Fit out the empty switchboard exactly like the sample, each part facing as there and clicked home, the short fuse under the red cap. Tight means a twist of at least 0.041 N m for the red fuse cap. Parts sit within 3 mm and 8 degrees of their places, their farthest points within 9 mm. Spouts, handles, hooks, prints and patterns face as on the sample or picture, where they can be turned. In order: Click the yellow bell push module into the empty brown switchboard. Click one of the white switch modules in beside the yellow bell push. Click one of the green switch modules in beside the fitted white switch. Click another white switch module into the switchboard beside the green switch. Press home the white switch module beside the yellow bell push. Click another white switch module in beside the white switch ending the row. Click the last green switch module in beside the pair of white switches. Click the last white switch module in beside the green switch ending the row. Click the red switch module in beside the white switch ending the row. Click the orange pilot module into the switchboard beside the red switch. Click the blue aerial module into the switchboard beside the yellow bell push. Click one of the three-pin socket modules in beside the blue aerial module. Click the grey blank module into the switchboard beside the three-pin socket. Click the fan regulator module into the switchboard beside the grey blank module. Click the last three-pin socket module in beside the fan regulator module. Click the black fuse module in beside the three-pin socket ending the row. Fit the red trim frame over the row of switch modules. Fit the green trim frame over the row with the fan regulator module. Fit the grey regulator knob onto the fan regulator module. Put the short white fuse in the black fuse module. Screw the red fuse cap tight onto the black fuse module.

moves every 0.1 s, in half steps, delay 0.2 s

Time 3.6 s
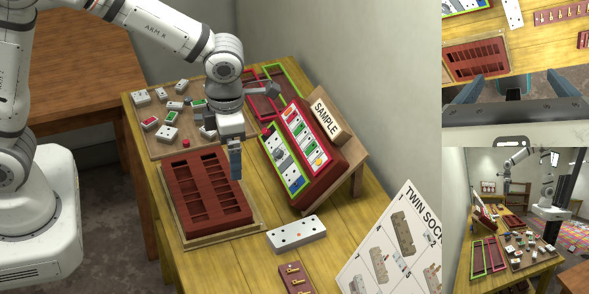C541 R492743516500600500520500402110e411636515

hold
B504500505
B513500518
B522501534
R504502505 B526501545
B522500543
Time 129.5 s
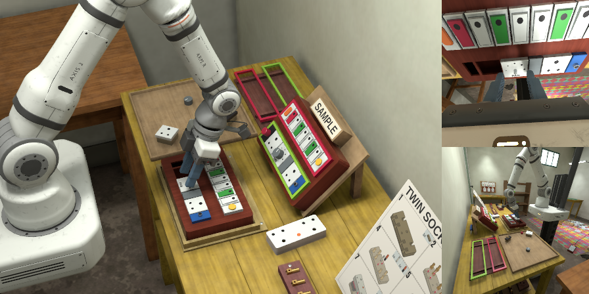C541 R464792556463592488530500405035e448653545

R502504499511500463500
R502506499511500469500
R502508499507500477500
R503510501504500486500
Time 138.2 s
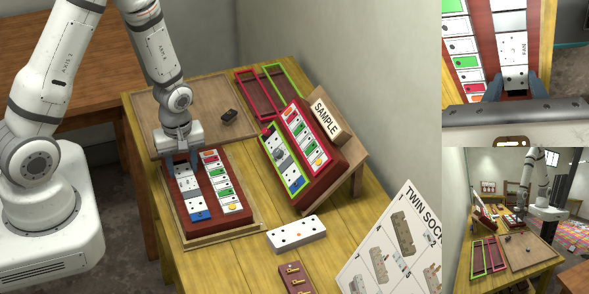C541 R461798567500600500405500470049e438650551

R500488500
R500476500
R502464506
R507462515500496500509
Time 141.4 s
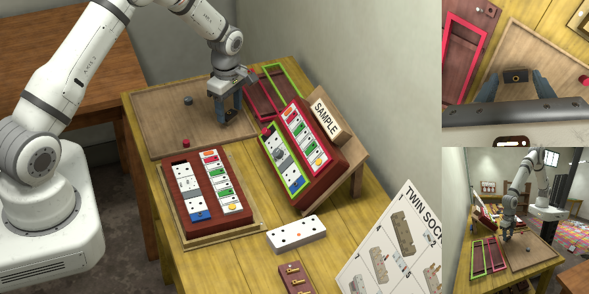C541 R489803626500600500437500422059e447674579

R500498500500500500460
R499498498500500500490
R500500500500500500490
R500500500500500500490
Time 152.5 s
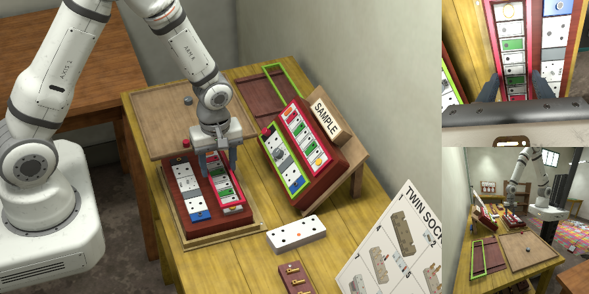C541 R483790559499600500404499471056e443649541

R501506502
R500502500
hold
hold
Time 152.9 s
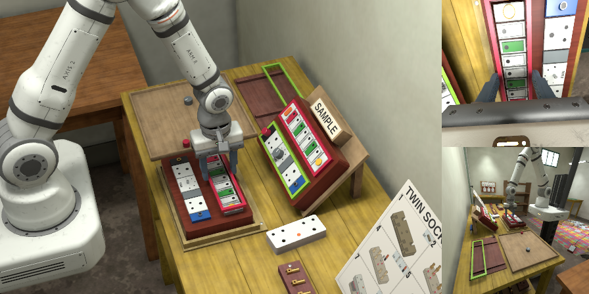C541 R483793559499600500404499470056e445650541

R500506500500500500490
R500512500
R500516500
R500516500
R499522498
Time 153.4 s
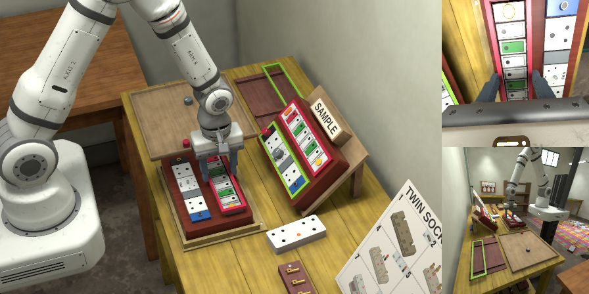C541 R483794559499600500404499470056e446651542

R500526500
R500526500
R500528500
R500532500
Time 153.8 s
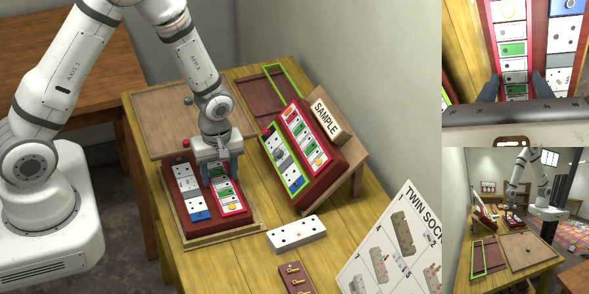C541 R483797558499600500404499470056e449653543

R500530500
R500518500
R500508500
R500506500
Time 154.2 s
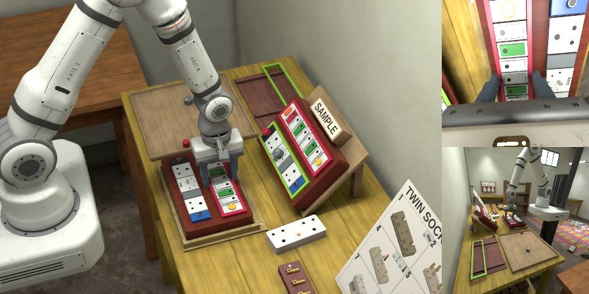C541 R483798558500600500404500470056e449653543

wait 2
R500504500
R500502500
R500498500
R500496500
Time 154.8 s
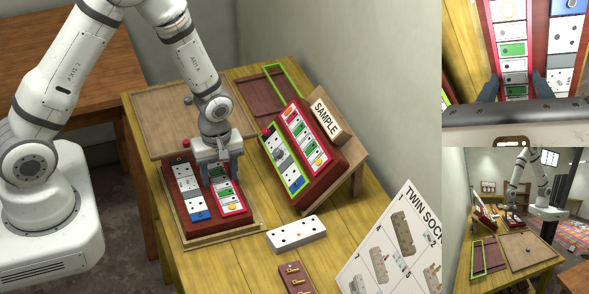C541 R483798558500600500404500470056e449653543

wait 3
R500498500500500500510
R500498500500500500509
hold
hold
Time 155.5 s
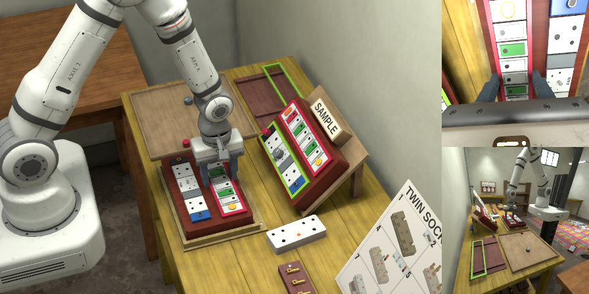C541 R483798558500600500404500470056e449653543

R500498500
R500488500
R498476501
R499466504
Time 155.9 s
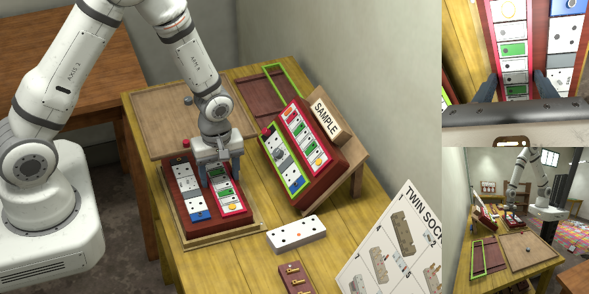C541 R483798558500600500404500470065e449653543

R499462517501500502505
R505474553503500501500
R509488592507500502500
R514500626509500503500
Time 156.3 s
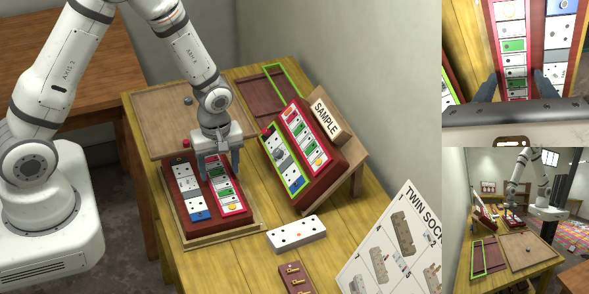C541 R483792560500600500404500471065e444650542

R521500641509500503500
R528500644509500503500
R535498644512500504500
R543500644512500504500
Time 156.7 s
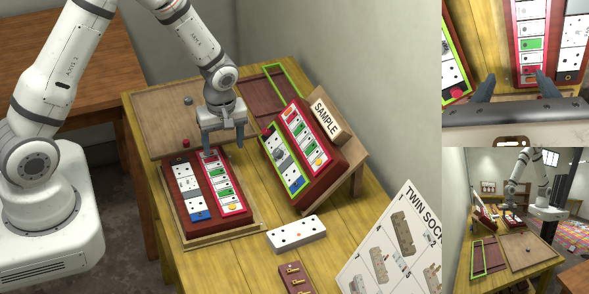C541 R486790582498600505404500471070e444653551

R551498641511500503500
R558500639511500503500
R565498634513500502500
R574500629513500502500
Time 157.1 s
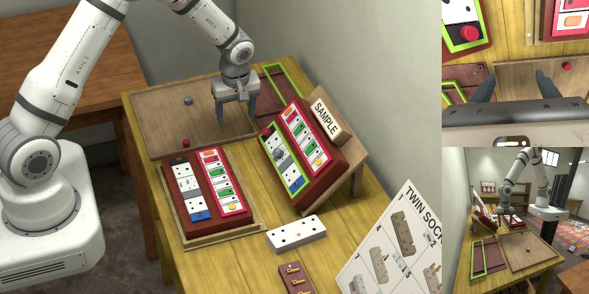C541 R494790610495599512404499471070e448662563

R581500625511500503500
R585504619511502503500
R589512612511500503500
R581530593511500503500
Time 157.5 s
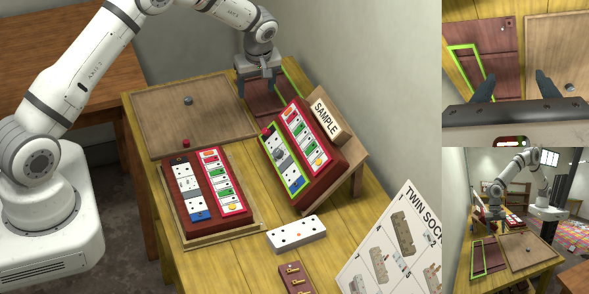C541 R508790636493598519404499471070e455678574

R570546574509500501500
R546544544
R523532518
R508514504
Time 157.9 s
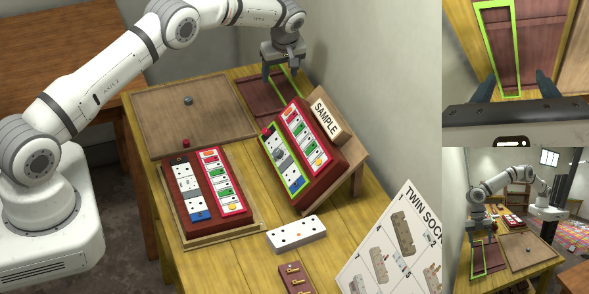C541 R524795655491596525404499471070e464706582

hold
R502502499
hold
hold
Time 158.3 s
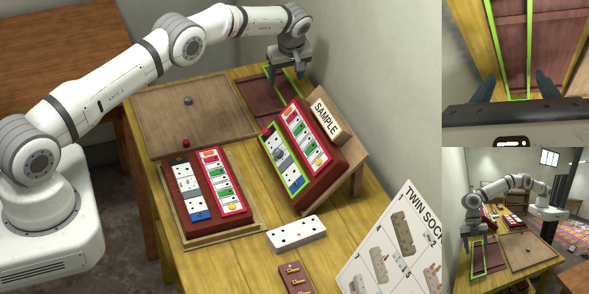C541 R527800658492596526404500471070e465714583

hold
R498512501
R496522499
R496528499
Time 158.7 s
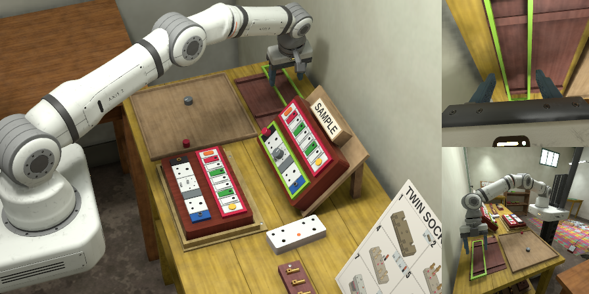C541 R527800657492596526404500471070e465714583

R500522500
R503514501
R500508500502500499493
hold
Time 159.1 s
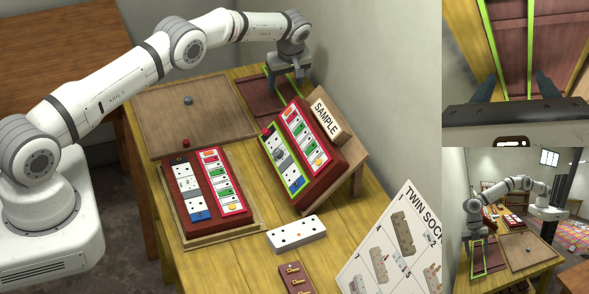C541 R527805657492596526404500471070e466717584

R499500498500500500500
hold
R500500500500500500493
hold
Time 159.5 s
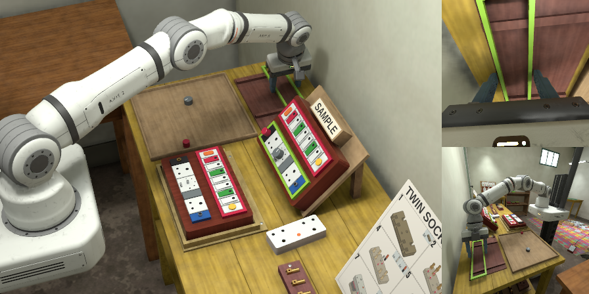C541 R527805657492596526404500471063e466717583

R500498500500500500493
hold
R500498500500500500493
R498488501500500500504
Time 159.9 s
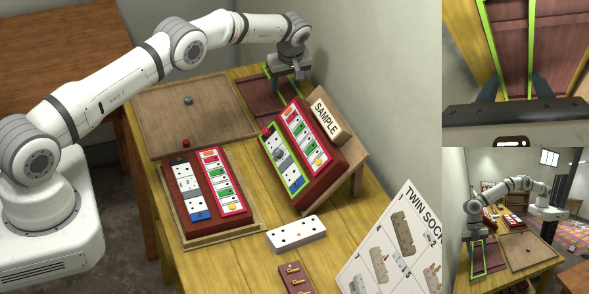C541 R527805657492596526404500471056e466717583

R498470501
R497440499
R492418496
R470426491
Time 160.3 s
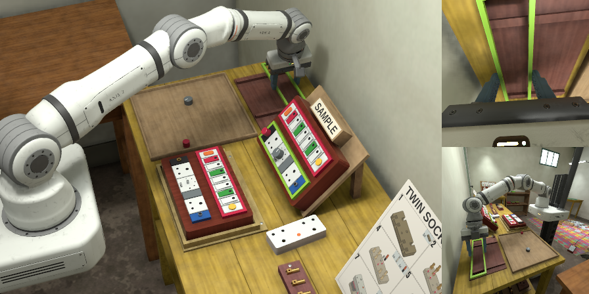C541 R527802657492596526404500471056e466716583

R441452481
R410478470
R394490459
R383498452
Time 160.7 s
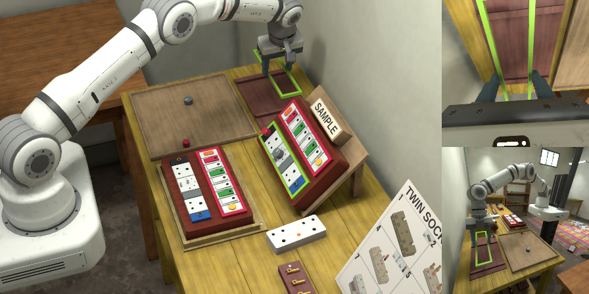C541 R519790655492596527404500471056e462699582

R383502446
R388502440
R392502434
R398500426
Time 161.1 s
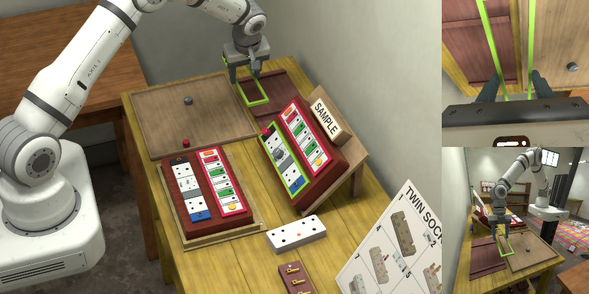C541 R497789646493596527404501471056e451677578

R402500419
R409500410
R420502404
R432502396
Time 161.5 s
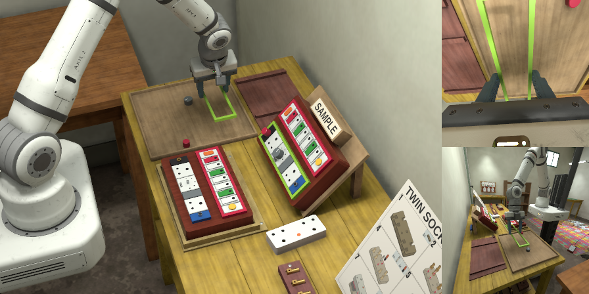C541 R476789631493596527404501471056e441663571

R443502390
R455500382
R466500378
R478500377
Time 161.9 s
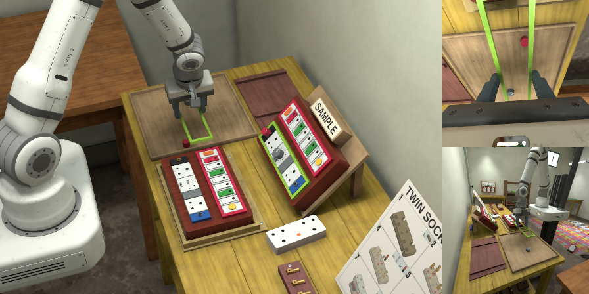C541 R463789610492596527404500471056e435653562

R491502377
R504502377
R512502376
R520500375
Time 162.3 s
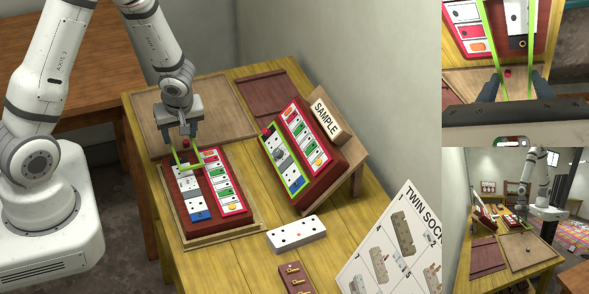C541 R459789586492596526404500471056e434647550

R526500380
R529500396
R526502420
R516506453
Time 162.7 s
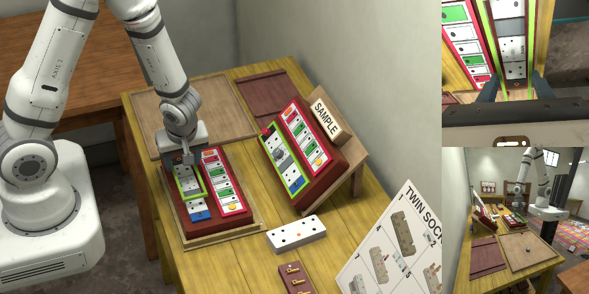C541 R462789562492596527404500471056e437644537

R508510480
R503510497
R503508501
hold
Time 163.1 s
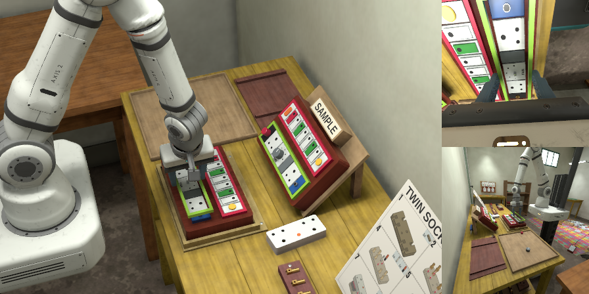C541 R465790553492596526404500471056e441645530

hold
hold
R501508497500500500490
R503516495
R503516497
